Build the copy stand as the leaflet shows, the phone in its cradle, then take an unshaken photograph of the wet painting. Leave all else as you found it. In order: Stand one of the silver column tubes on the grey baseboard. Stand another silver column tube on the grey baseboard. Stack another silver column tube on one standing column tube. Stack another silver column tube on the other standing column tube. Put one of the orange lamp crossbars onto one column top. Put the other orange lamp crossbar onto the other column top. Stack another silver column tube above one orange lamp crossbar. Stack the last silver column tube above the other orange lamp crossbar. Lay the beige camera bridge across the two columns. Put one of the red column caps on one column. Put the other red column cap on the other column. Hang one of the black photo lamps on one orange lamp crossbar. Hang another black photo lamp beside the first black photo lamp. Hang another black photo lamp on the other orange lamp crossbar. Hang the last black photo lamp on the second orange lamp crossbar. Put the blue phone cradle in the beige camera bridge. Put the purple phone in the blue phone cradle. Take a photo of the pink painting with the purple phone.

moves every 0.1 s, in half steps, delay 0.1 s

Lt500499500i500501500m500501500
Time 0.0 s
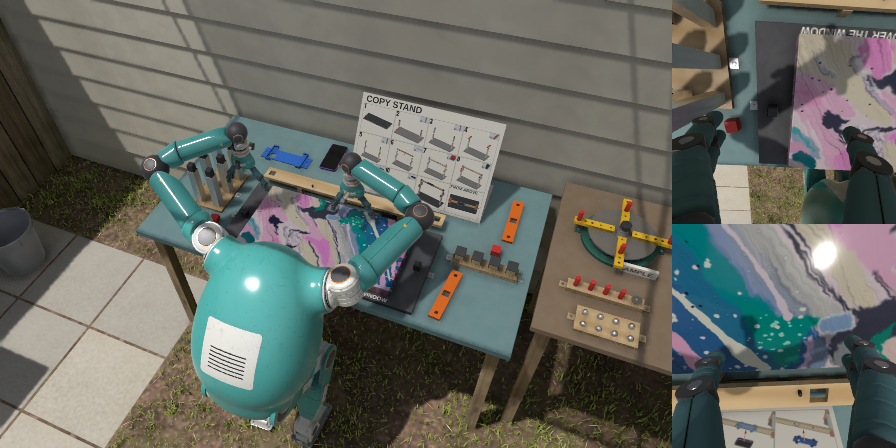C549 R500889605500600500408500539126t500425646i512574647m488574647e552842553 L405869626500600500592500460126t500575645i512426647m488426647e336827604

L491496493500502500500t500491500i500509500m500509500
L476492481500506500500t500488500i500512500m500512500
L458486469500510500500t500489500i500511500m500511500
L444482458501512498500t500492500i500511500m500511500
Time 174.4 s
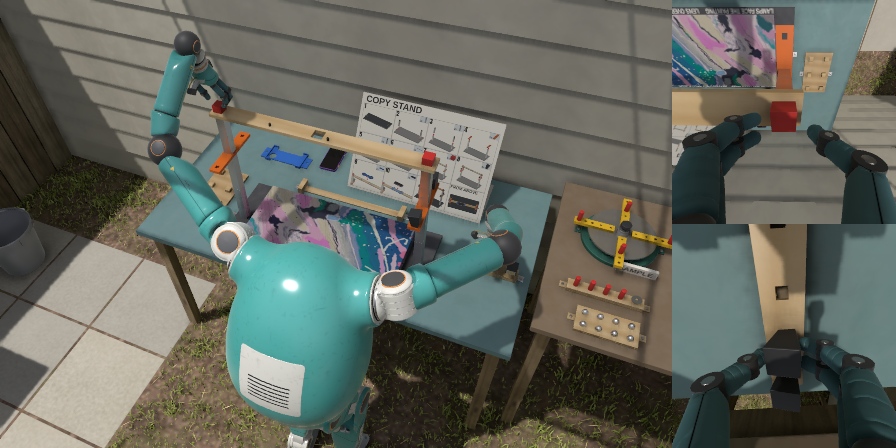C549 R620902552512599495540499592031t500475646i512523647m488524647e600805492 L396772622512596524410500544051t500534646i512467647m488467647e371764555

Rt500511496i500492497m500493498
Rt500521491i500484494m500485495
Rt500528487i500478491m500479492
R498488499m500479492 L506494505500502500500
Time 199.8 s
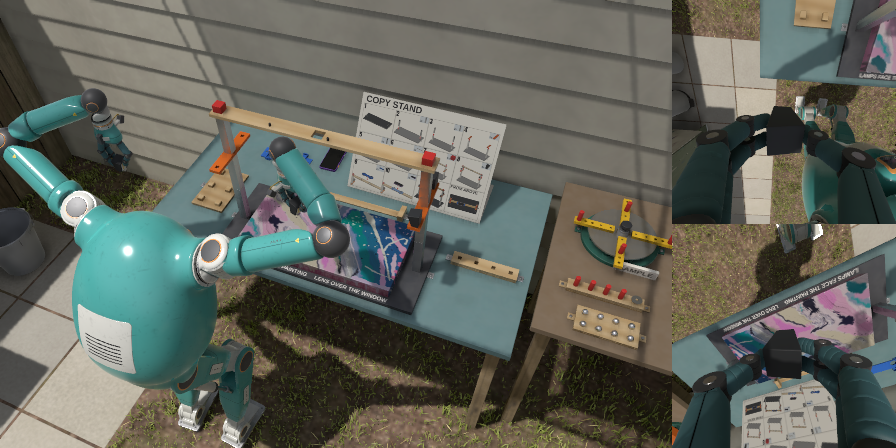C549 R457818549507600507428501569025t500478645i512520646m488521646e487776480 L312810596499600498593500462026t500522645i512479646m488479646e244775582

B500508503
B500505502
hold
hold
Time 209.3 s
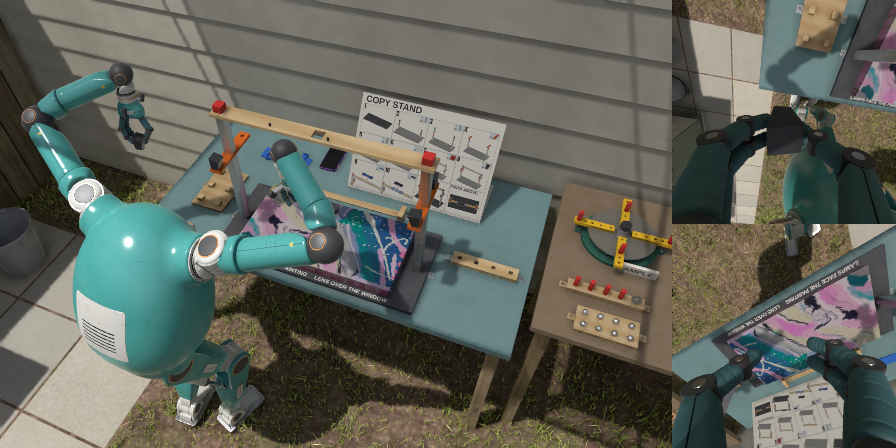C549 R461818546507599507435499576050t500466645i512533647m488533647e483777474 L327810624496599487596500470026t500522645i512480646m488479646e261775610

B538505427
B538505428
B536504432
B532504439
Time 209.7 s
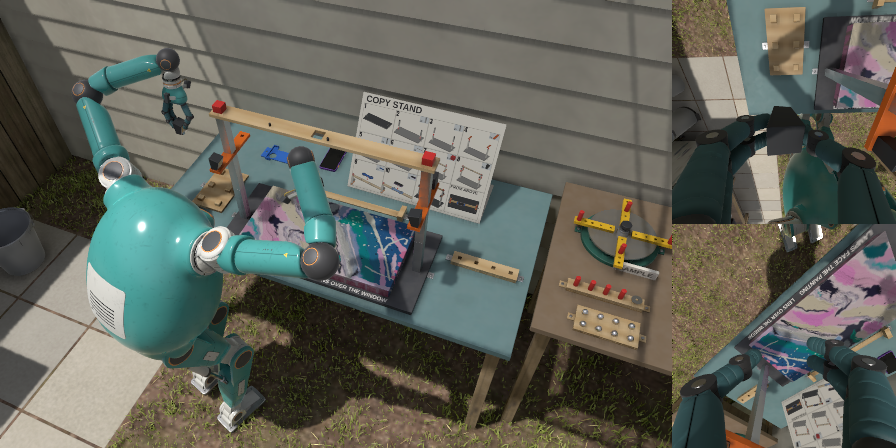C549 R473818537509599505453499588050t500466645i512533647m488533647e479777461 L359810642493599488587500451026t500522645i512480646m488479646e292775642

B526504449
B520503462
B512502476
hold
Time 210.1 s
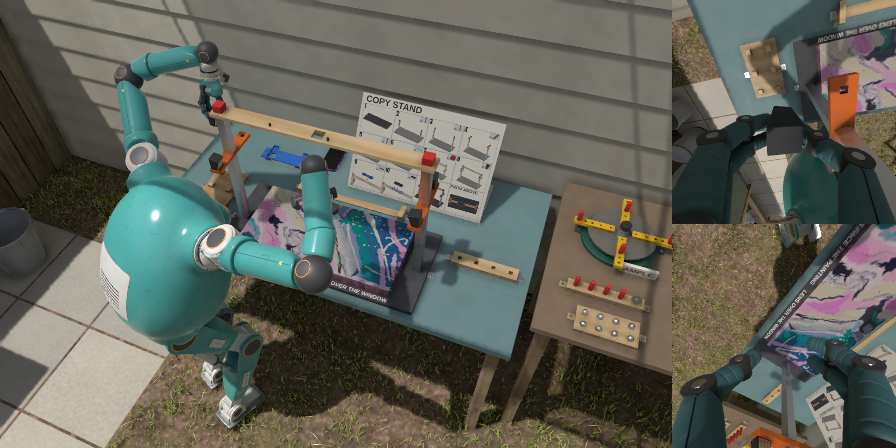C549 R481818528509599504468499595050t500466645i512533647m488533647e475777453 L385810650491599489578500438026t500522645i512480646m488479646e319774660

hold
hold
hold
hold
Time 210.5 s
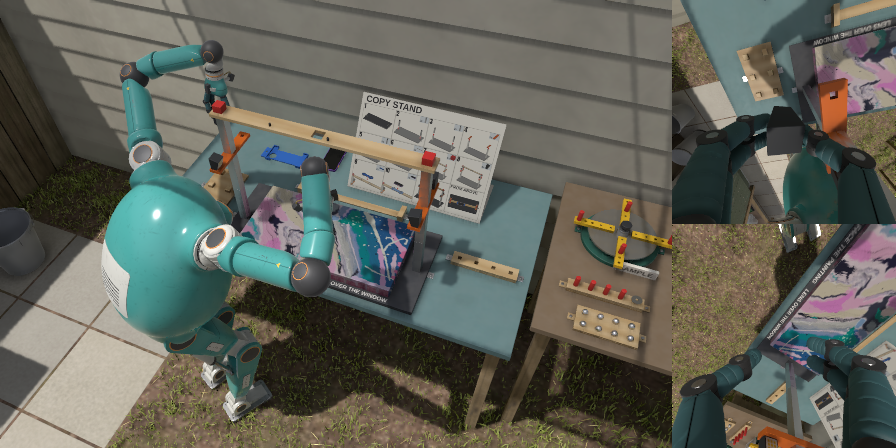C549 R481818527510599504469499595050t500466645i512533647m488533647e475777452 L387810649491599490577500436026t500522645i512480646m488479646e321774661

hold
hold
L501500498
L515498494500492500500
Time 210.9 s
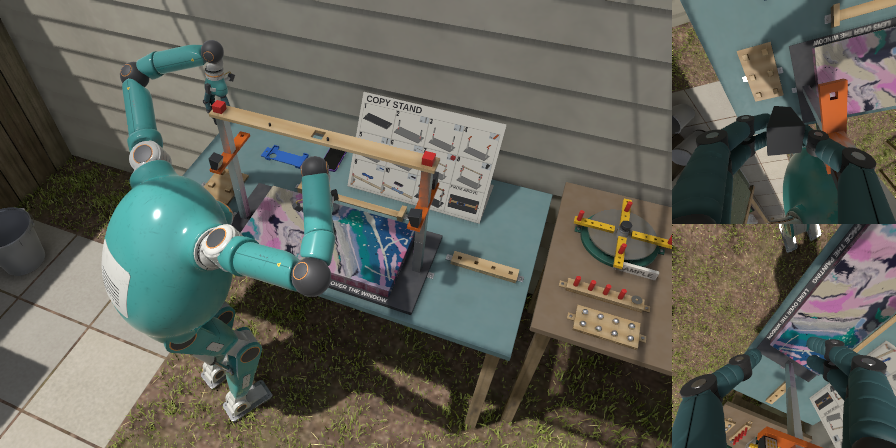C549 R482818527509599504469499595050t500466645i512533647m488533647e475777452 L387810650491599489577500436026t500522645i512480646m488479646e321775661

L531496486500484500500
L543496481500480500500
L547496479501478498500
L549498477501478498500
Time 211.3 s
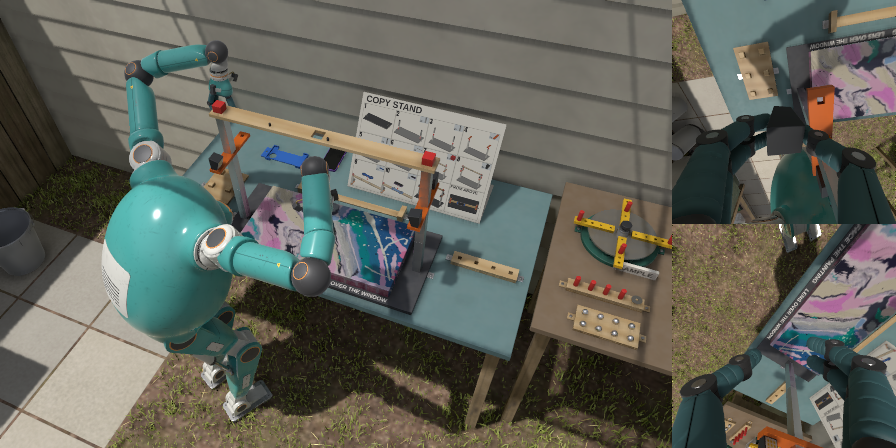C549 R482818527510599504469499595050t500466645i512533647m488533647e475777452 L393809647492599489583500444026t500522645i512480646m488479646e326773662

L547498479501478498500
L542500482500480500500
L531500486500486500500
L516500492500492500500
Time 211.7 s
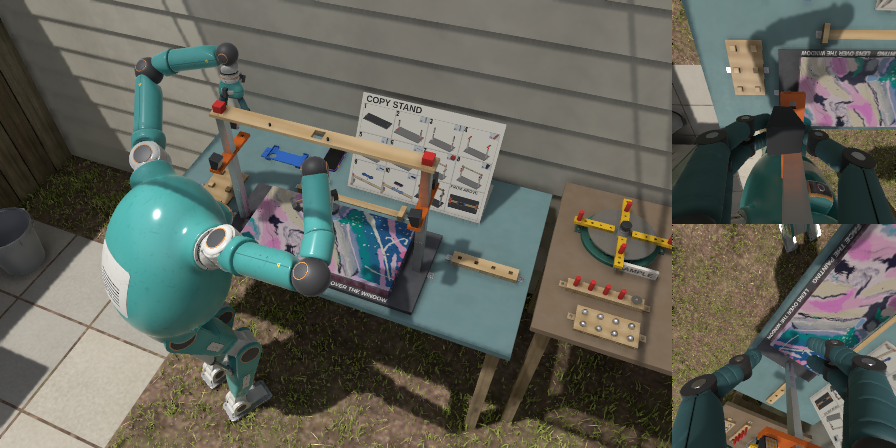C549 R482818527510599504469499595050t500466645i512533647m488533647e475777452 L403809643495599488591500458026t500522645i512480646m488479646e335771663

hold
hold
hold
hold
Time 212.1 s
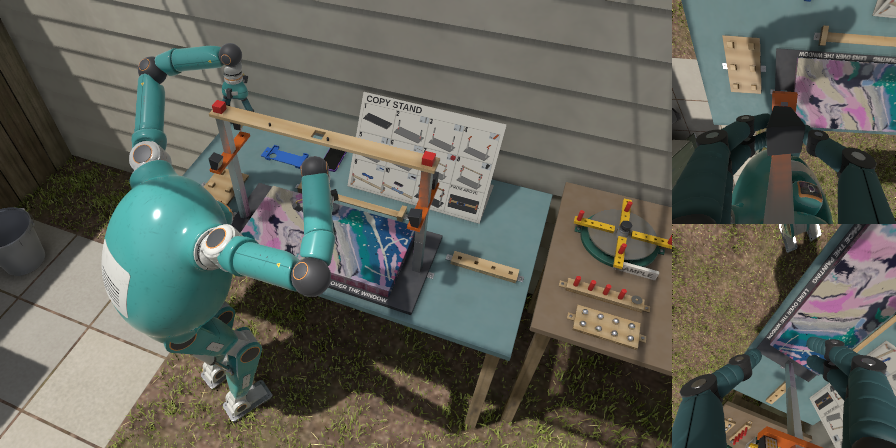C549 R482818527510599504469499595050t500466645i512533647m488533647e475777452 L405809642495599488592500461026t500522645i512480646m488479646e337771663

L503516500502498501500
L504532501502494501500
L503534500502494501500
L500528500
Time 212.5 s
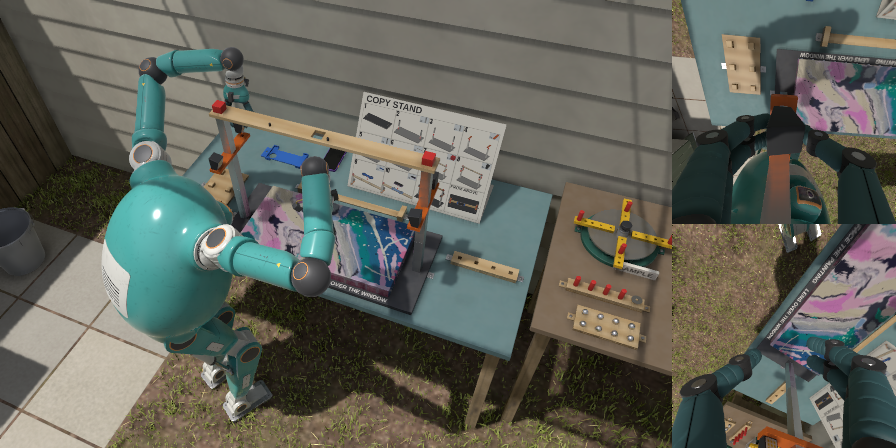C549 R482818527510599504469499595050t500466645i512533647m488533647e475777452 L405812642494599489593501463026t500522645i512480646m488479646e337772663

L500524500e494502501
L500520500e494502501
L500512500e498498499
hold
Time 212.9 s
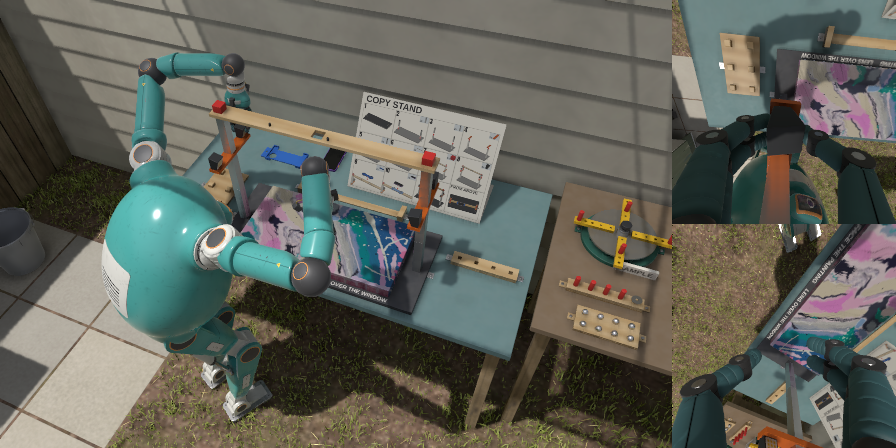C549 R482818527510599504469499595050t500466645i512533647m488533647e475777452 L405818642494599489593501464026t500522645i512480646m488479646e337773663

L500500500
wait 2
L500502500
L500506500
hold
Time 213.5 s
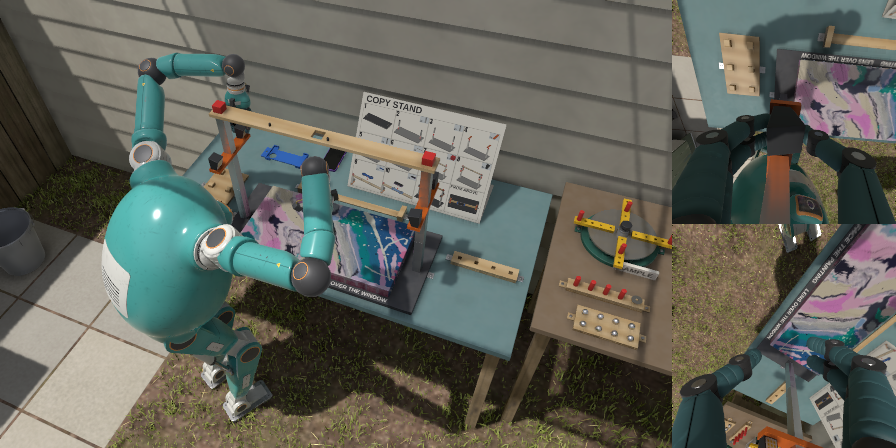C549 R482818527510599504469499595050t500466645i512533647m488533647e475777452 L405818642494599489593501464026t500522645i512480646m488480646e336773663

hold
hold
hold
Lt500487496i500512496m500511496
Lt500500501i500501500m500501500
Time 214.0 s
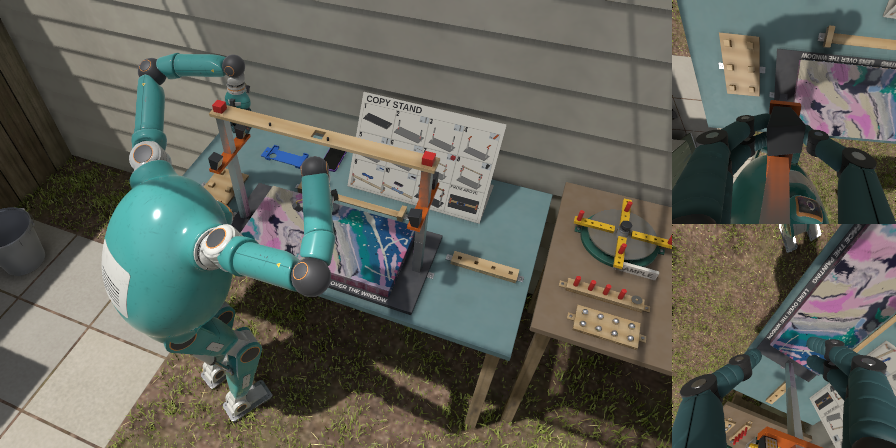C549 R482818527509599504469499595050t500466645i512533647m488533647e475777452 L405819642494599489593501464026t500522645i512480646m488480646e336773663

Lt500501500i500499500m500499500
Lt500502499i500497500m500497500
Lt500503499i500496500m500496500
Lt500507500i500491500m500491500
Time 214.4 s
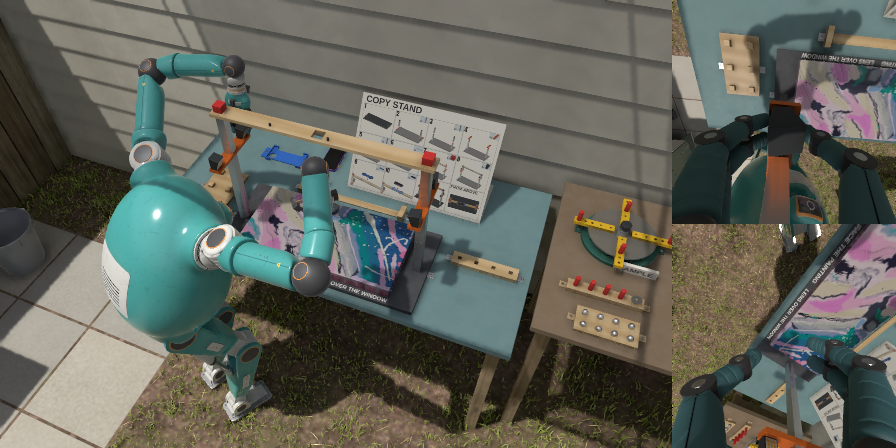C549 R482818527509599504469499595050t500466645i512533647m488533647e475777452 L405819642494599489593501464031t500525645i512477646m488477646e336773663

Lt500516500i500483500m500484500
Lt500522500i500477500m500477500
Lt500527500i500473500m500473500
Lt500521500i500477500m500477500
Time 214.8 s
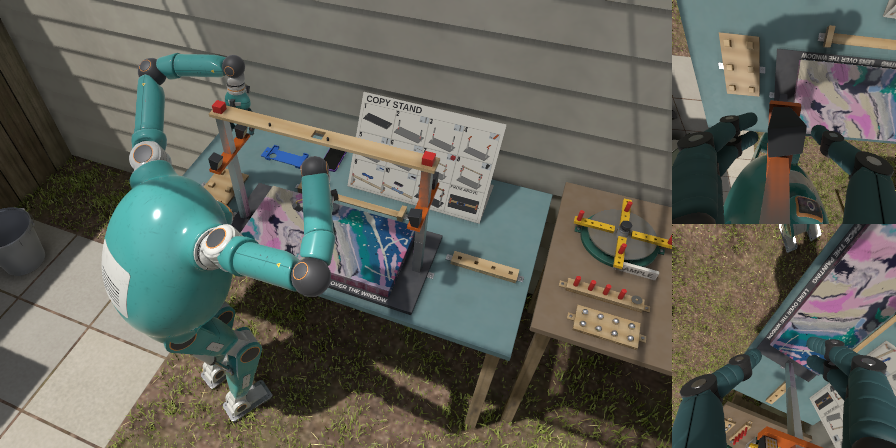C549 R482818527510599504469499595050t500466645i512533647m488533647e475777452 L405819642494599489593501464059t500539645i512463647m488463647e336773663

Lt500514500
hold
hold
hold
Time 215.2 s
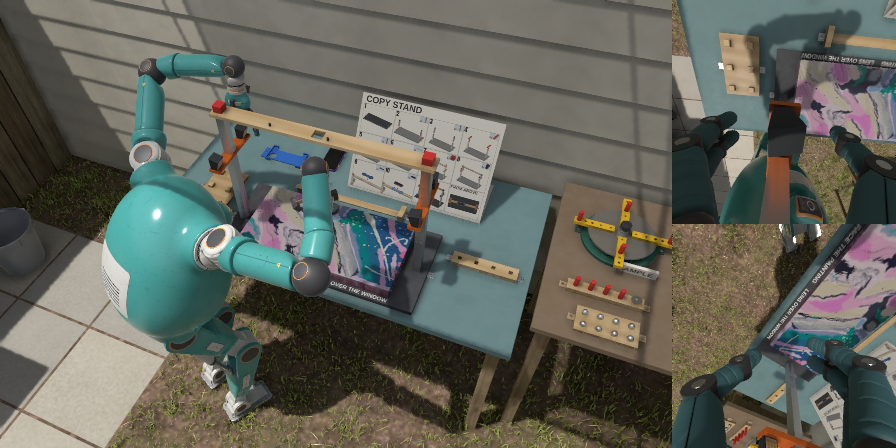C549 R482818527510599504469499595050t500466645i512533647m488533647e475777452 L405819642494599489593501464103t500560646i512441647m488441647e336773663

Lm500499500
hold
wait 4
L500486500
L500464500
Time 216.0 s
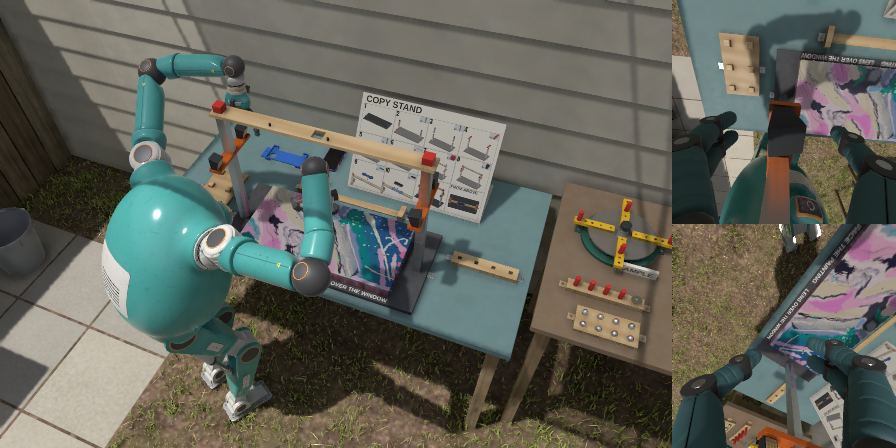C549 R482818527510599504469499595050t500466645i512533647m488533647e475777452 L405819642494599489593501464104t500561646i512440647m488440647e336773663

L503456512498494499500
L507468533496484499500
L511494557496470499500
L516524576497460500500
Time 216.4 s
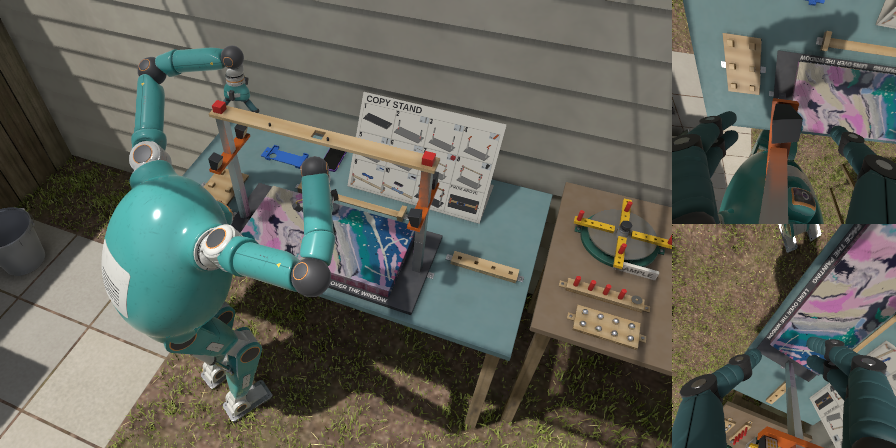C549 R482818527510599504469499595050t500466645i512533647m488533647e475777452 L406812645496599487595500469104t500561646i512440647m488440647e337772663

L516550584500454500500
L514570582503452500500
L511578577506452499500
L510584571507454501500
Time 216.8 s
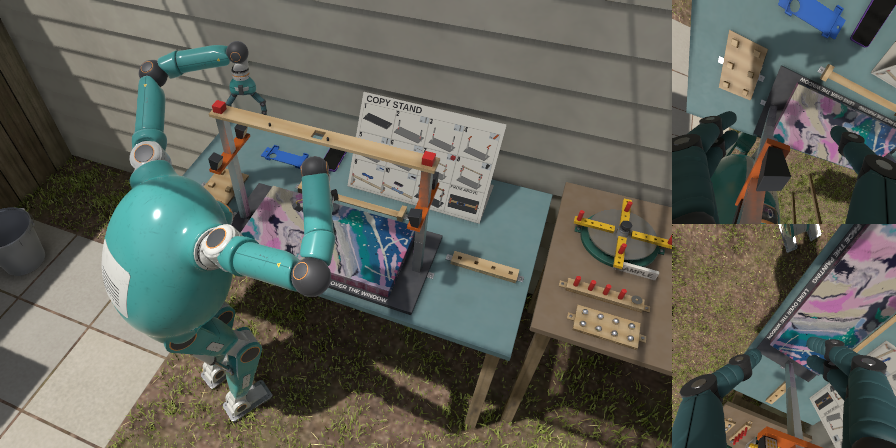C549 R482818527509599504469499595050t500466645i512533647m488533647e475777452 L409821662500599486600500501104t500561646i512440647m488440647e336776665

L508588567507458501500e504522508
L508590565507460501500e507522508
L506590563507460501500e514522508
L506592563506460502500
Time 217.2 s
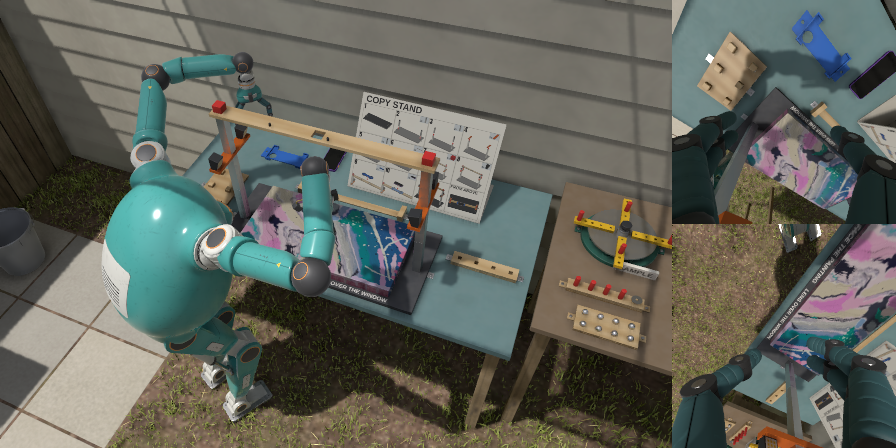C549 R482818527510599504469499595050t500466645i512533647m488533647e475777452 L411839676503600491594500533104t500561646i512440647m488440647e337781666

L506592561506460502500
L506592561506460502500
L506590561506460502500
L503590564505462504500
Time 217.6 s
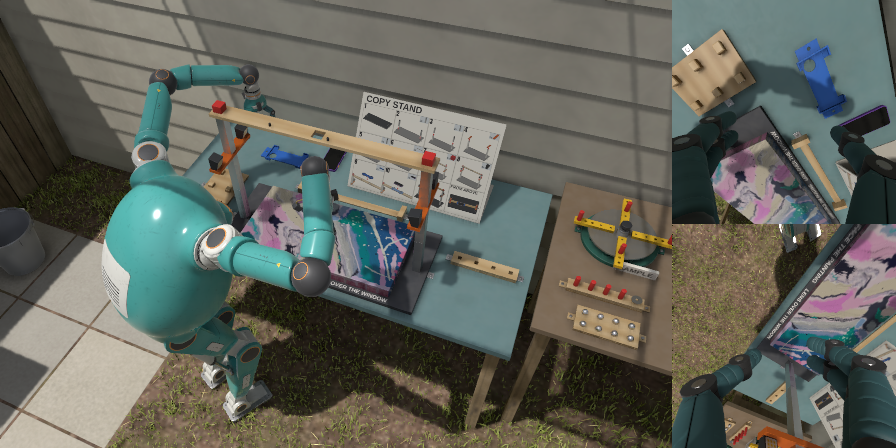C549 R482818527510599504469499595050t500466645i512533647m488533647e475777452 L412857688503600495582500557104t500561646i512440647m488440647e342788668

L503590564503464502500
L505590562503464502500
L503590561503464502500
L503586561503466502500
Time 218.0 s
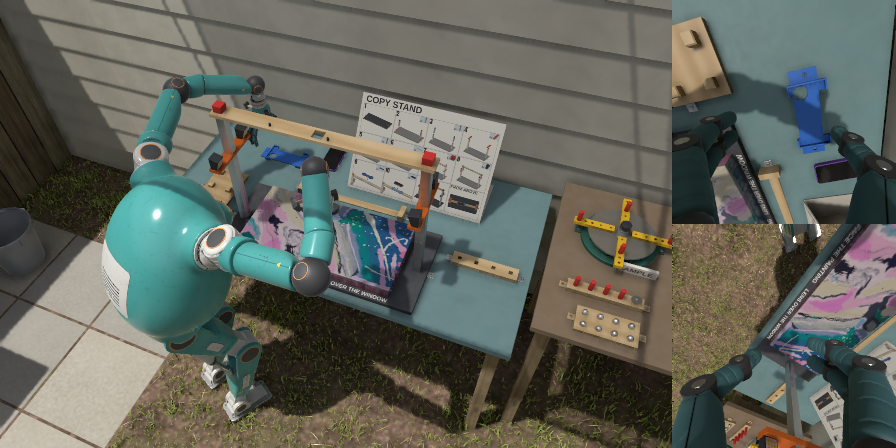C549 R482818527510599504469499595050t500466645i512533647m488533647e475777452 L413879704501600498560501580104t500561646i512440647m488440647e351798670

L502572552504472501500
L502554540503480500500
L500532526503488500500
hold
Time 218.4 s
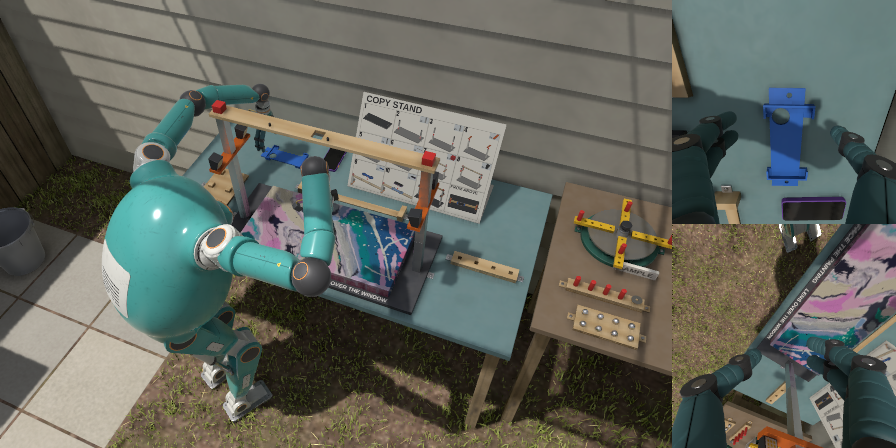C549 R482818527510599504469499595050t500466645i512533647m488533647e475777452 L414894715500600499543501591104t500561646i512440647m488440647e361811668

hold
L500500500500500500500
hold
hold
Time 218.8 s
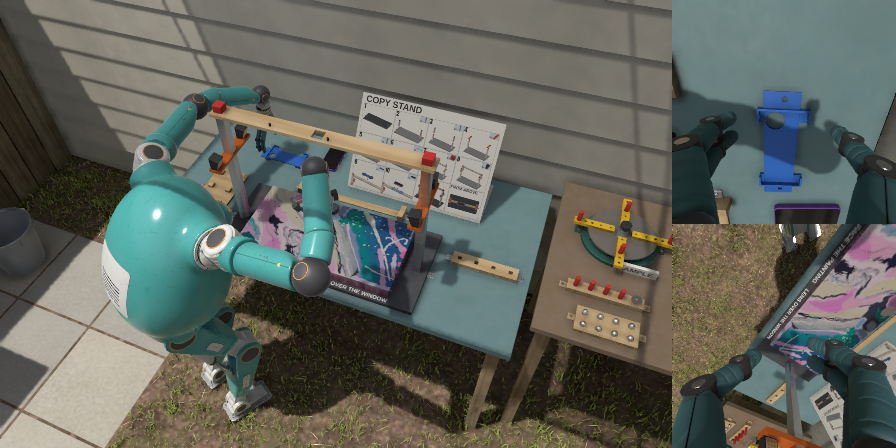C549 R482818527510599504469499595050t500466645i512533647m488533647e475777452 L414896716500600500541500591104t500561646i512440647m488440647e363813668

hold
L504516498
L505534497
L507552495
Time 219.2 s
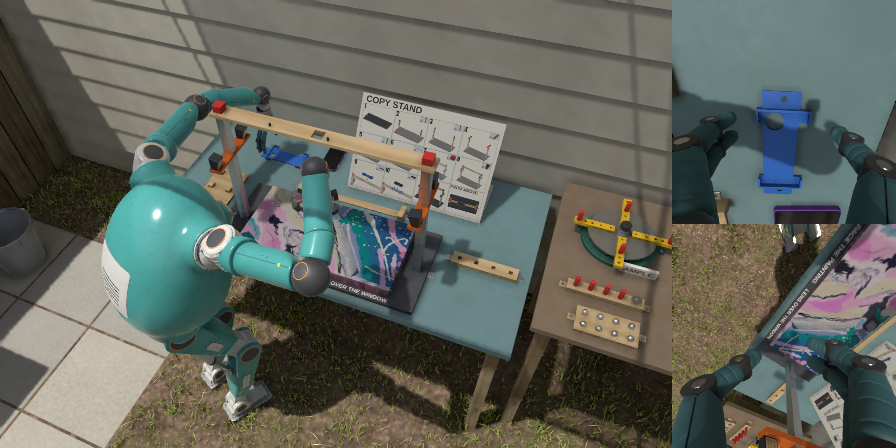C549 R482818527510599504469499595050t500466645i512533647m488533647e475777452 L414899716500600500541500591104t500561646i512440647m488440647e363814667

L505556497502500501500
L502550497
L500534500
L502518501
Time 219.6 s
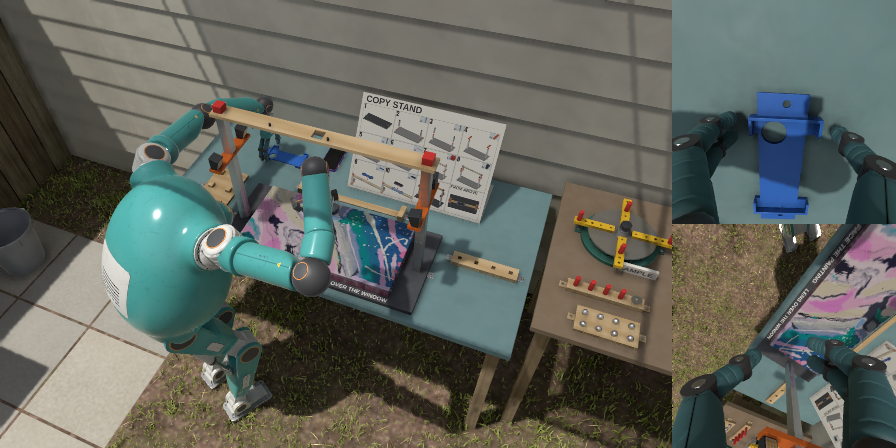C549 R482818527509599504469499595050t500466645i512533647m488533647e475777452 L415908715500600500541500591104t500561646i512440647m488440647e368821665

L500506500
hold
hold
Lt500495500i500504500m500504500
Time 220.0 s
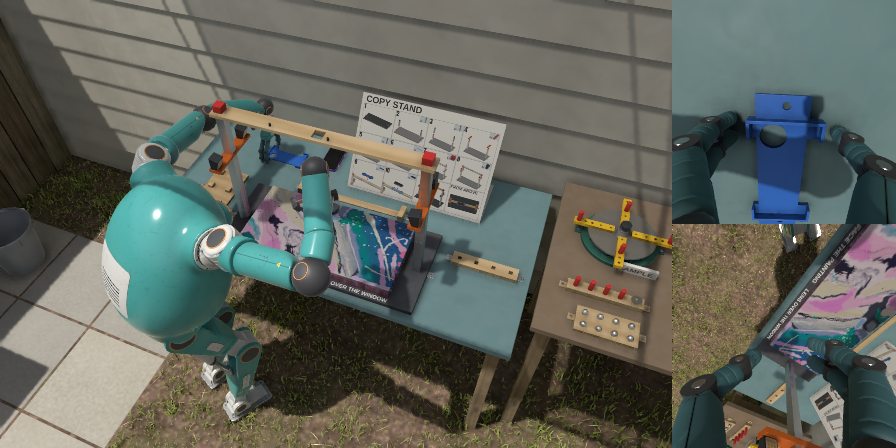C549 R482818527510599504469499595050t500466645i512533647m488533647e475777452 L415910715500600500541500591104t500561646i512440647m488440647e369823664

Lm500505500
Lt500495500i500504500
Li500504500m500505500
Li500505500m500505500
Lt500498500m500505500
Lt500497500i500505500m500505500
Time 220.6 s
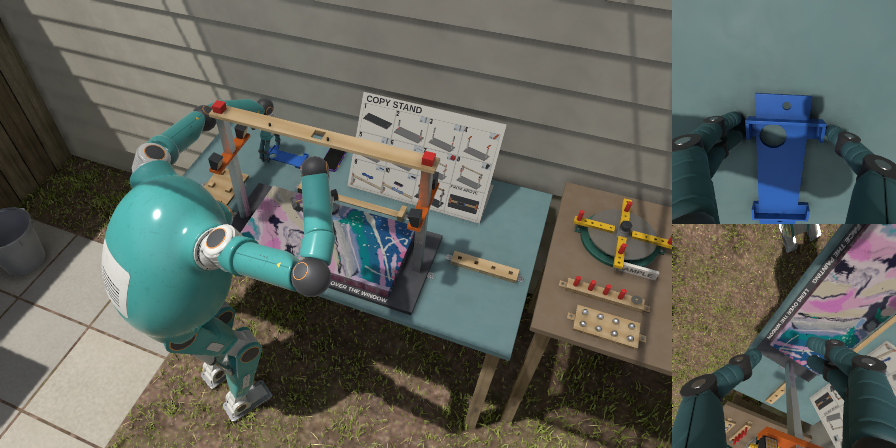C549 R482818527510599504469499595050t500466645i512533647m488533647e475777452 L415910715500600500541500591093t500556646i512446647m488446647e369823664

Lt500497500i500505500m500505500
Lt500497500i500505500m500505500
Lt500497500i500505500m500505500
Lt500501500i500505500m500505500
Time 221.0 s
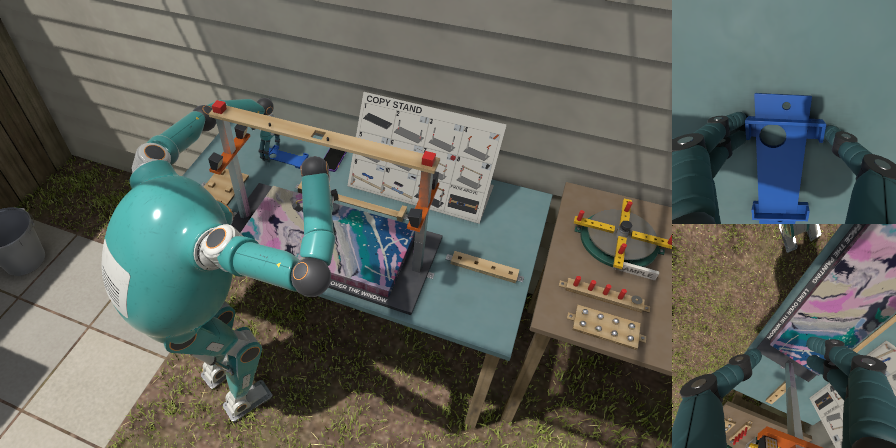C549 R482818527510599504469499595050t500466645i512533647m488533647e475777452 L415910715500600500541500591085t500553645i512451647m488451646e369823664

Lt500496500i500503500m500503500
Lt500486500i500509500m500509500
Lt500476499i500514499m500515499
L500496500t500476498i500517499m500518499
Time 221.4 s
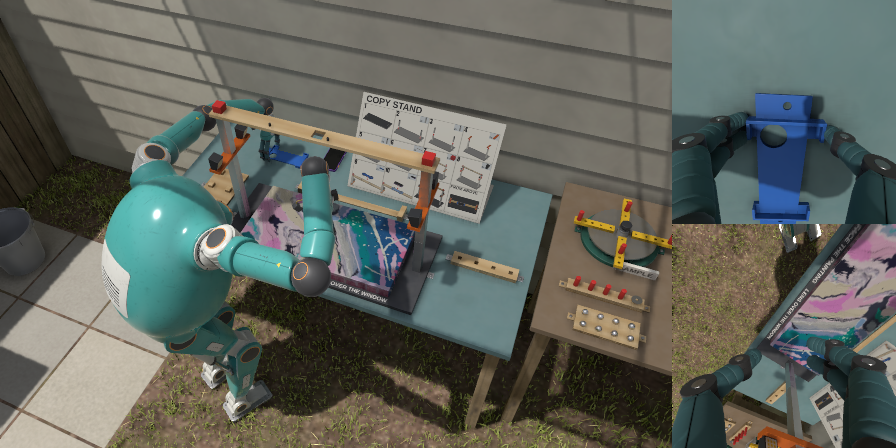C549 R482818527510599504469499595050t500466645i512533647m488533647e475777452 L415910715500600500541500591082t500552645i512453647m488453646e369823664

L500478500t500475497i500520498m500521498
L500454497500504500500
L500428484500522503500e468430518
L499412469503542505500
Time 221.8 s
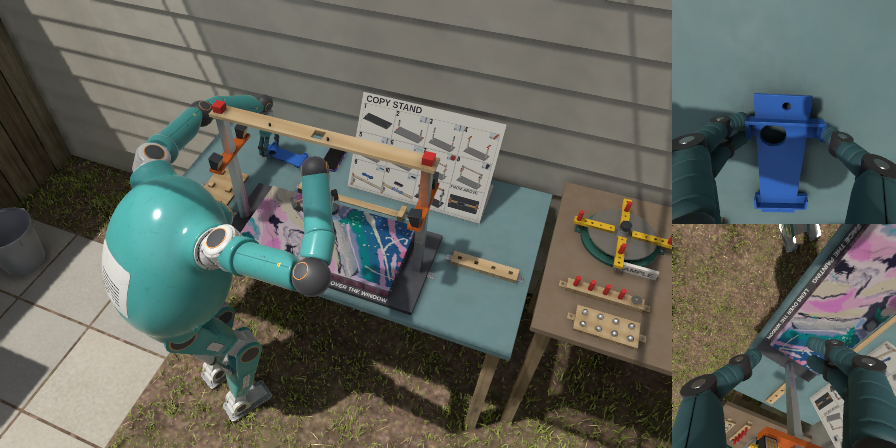C549 R482818527509599504469499595050t500466645i512533647m488533647e475777452 L415904715499600500543500590080t500551645i512453646m488454646e366819666

L494404459503554505500
L488406457503558505500
L483418464502552504500
L483430469500546503500
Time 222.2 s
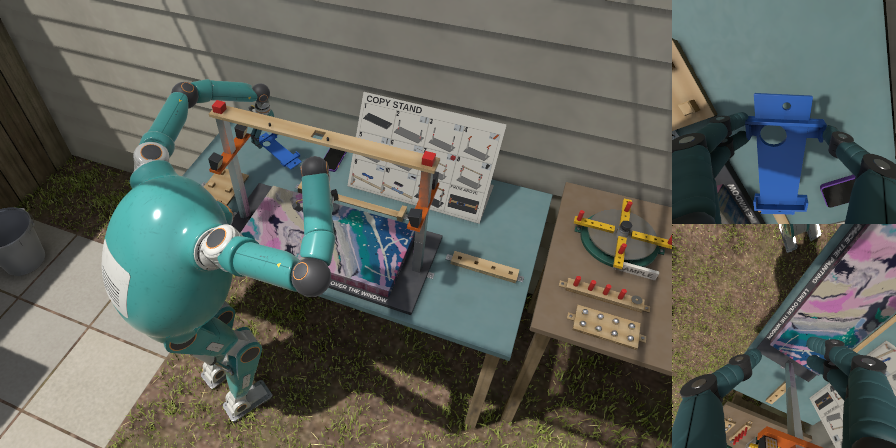C549 R482818527509599504469499595050t500466645i512533647m488533647e475777452 L414886707497600504571499570080t500551645i512453646m488454646e356801669

L481430472500544503500
L477422471499548502500
L473412469497552500500
L469406468497554500500
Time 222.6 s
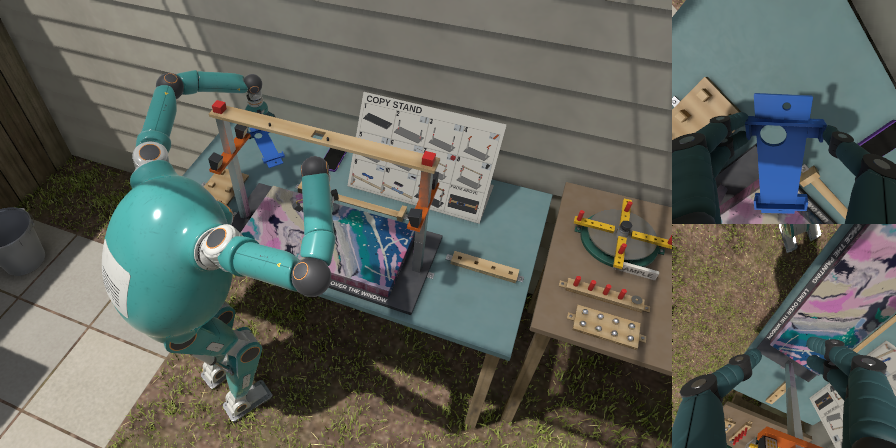C549 R482818527509599504469499595050t500466645i512533647m488533647e475777452 L409870701497600507591500541080t500551645i512453646m488454646e345792669

L469402468497556500500
L469402468497556500500e450462486
L472402468494556501500
L475404467493554502500
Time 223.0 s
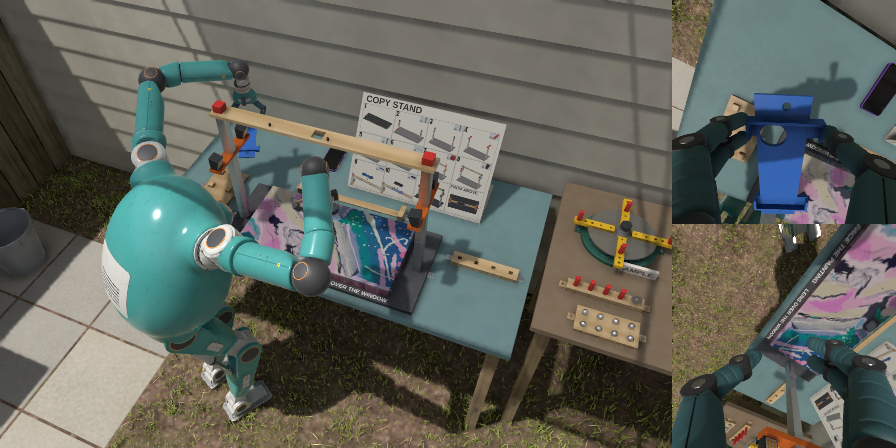C549 R482818527510599504469499595050t500466645i512533647m488533647e475777452 L402847693500600506600500496080t500551645i512453646m488454646e332784667

L481416470493550502500
L487424472496544502500
L491426473496542502500
L495424468495544503500
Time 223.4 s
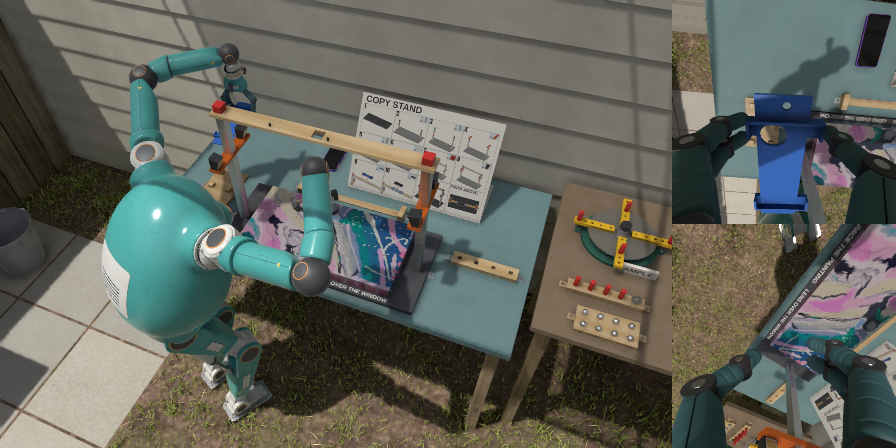C549 R482818527509599504469499595050t500466645i512533647m488533647e475777452 L398831688501600503593500464080t500551645i512453646m488454646e327779664

L501416463495548503500
L509410456495552503500
L520408452495556503500e536468493
L527410450496556505500e544462489
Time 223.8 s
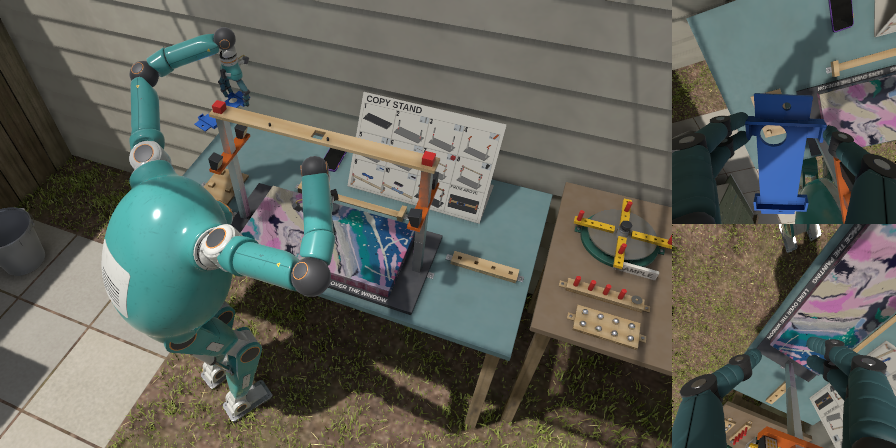C549 R482818527510599504469499595050t500466645i512533647m488533647e475777452 L399811678500600500571500430080t500551645i512453646m488454646e329775663

L536414447498554503500e555460488
L546420445498550503500e562452480
L553424445498548503500e565442469
L557428443500548503500e568444465
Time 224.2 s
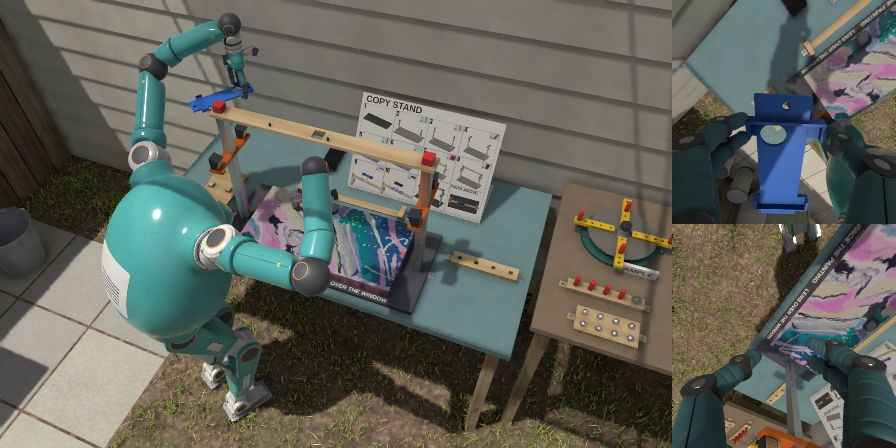C549 R482818527510599504469500595050t500466645i512533647m488533647e475777452 L407793667497600499539500408080t500551645i512453646m488454646e340766660

L563434443500546500500e569446460
L567440443500542500500e571446452
L570442446500540500500e573448443
L572446444500540500500e575452434
